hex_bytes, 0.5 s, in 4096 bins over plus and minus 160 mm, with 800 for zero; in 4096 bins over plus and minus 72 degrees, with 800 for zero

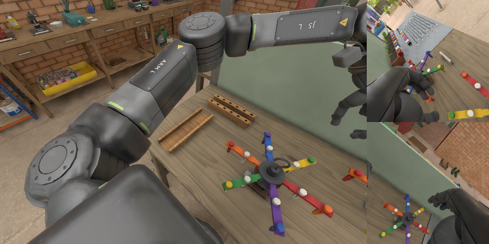R 493 80 11, 0 100 0, 71 0 71, 96, tips 15 -12 123, 21 106 124, 4 106 125, -13 107 122, -28 104 102. L 392 285 226, 3 100 2, -58 0 81, 28, tips 15 -25 125, 23 -67 125, 6 -68 125, -10 -40 66, -21 -39 59. Base. Head 45 48. Camera 589, -1 75 66, 100 2 0

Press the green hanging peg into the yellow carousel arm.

80280280080080080000080080080080080080080080080080080080080080080081381080C800800800B76800800800800800800800800800800800800800800800800800800800800
